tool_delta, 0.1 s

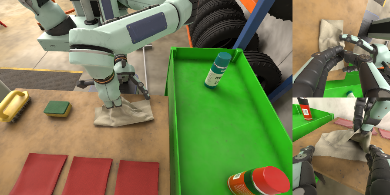R -95 512 376, 18 42 -89, -97 -8 -24, 152, tips 0 -92 176, 15 91 178, -15 90 178. L -133 439 329, -6 96 27, -21 -28 94, 0, tips 0 6 176, 15 -5 179, -15 -4 178. Camera 1345, -2 80 60, 100 2 0

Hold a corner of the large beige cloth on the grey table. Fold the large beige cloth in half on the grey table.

R496500506500500500499t500500500i500500499m500500500 L500500500t500472483i500524487m500522489
